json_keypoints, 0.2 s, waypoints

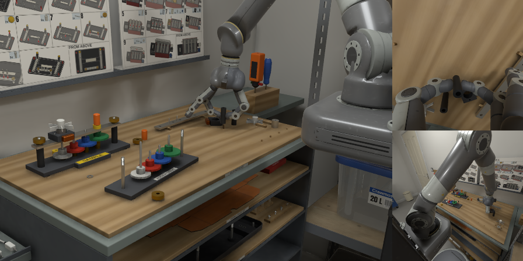R 560 -191 934, 7 3 -100, 93 35 7, 13, tips 0 -20 158, 30 110 169, 0 16 160, -30 114 166. Base. Camera -183 1071 1375, 53 -79 -32, -82 -57 4
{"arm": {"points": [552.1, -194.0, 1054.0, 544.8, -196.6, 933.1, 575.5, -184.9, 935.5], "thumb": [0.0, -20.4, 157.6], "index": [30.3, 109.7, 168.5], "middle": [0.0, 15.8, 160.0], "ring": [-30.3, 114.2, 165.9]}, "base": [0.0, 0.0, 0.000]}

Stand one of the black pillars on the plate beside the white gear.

{"arm": {"points": [547.3, -151.6, 1072.9, 545.8, -152.1, 952.5, 564.5, -145.0, 953.9], "thumb": [0.0, -18.4, 156.4], "index": [30.3, 108.3, 169.4], "middle": [0.0, 11.8, 158.8], "ring": [-30.3, 115.3, 165.2]}}
